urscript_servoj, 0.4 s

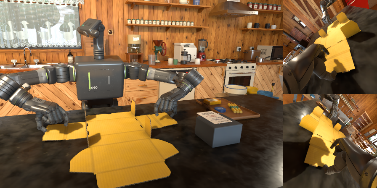R joints 95 61 -79 91 129 -64 -56, 524 -220 29, 5 25 -97, 20 95 25, 45, tips 14 4 119, 15 86 119, 6 43 75, -10 40 66, -21 39 59. L joints 82 60 -60 90 121 -71 -53, 525 233 28, 5 -25 -97, -20 95 -25, 45, tips 14 -4 119, 15 -86 119, 6 -43 75, -10 -40 66, -21 -39 59. Torso joints 176. Base. Camera 1272 -116 353, -92 29 -27, 30 95 1
servoj([1.6657, 1.0696, -1.3794, 1.5913, 2.2462, -1.1138, -0.9756]) # right
rq_move(135) # right
set_thumb([0.014, 0.004, 0.119]) # right
set_index([0.015, 0.086, 0.119]) # right
set_middle([0.006, 0.043, 0.075]) # right
set_ring([-0.010, 0.040, 0.066]) # right
set_little([-0.021, 0.039, 0.059]) # right
servoj([1.4283, 1.0407, -1.0400, 1.5693, 2.1092, -1.2448, -0.9280]) # left
rq_move(135) # left
set_thumb([0.014, -0.004, 0.119]) # left
set_index([0.015, -0.086, 0.119]) # left
set_middle([0.006, -0.043, 0.075]) # left
set_ring([-0.010, -0.040, 0.066]) # left
set_little([-0.021, -0.039, 0.059]) # left
set_torso([0.176])
set_base([0.000, 0.000, 0.0000])

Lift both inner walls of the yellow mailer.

servoj([1.7108, 1.0447, -1.3574, 1.5984, 2.2392, -1.1365, -0.9046]) # right
rq_move(177) # right
set_thumb([0.016, 0.012, 0.117]) # right
servoj([1.4803, 1.0152, -1.0242, 1.5790, 2.1048, -1.2705, -0.8564]) # left
rq_move(177) # left
set_thumb([0.016, -0.011, 0.117]) # left
set_base([0.000, 0.000, 0.0002])
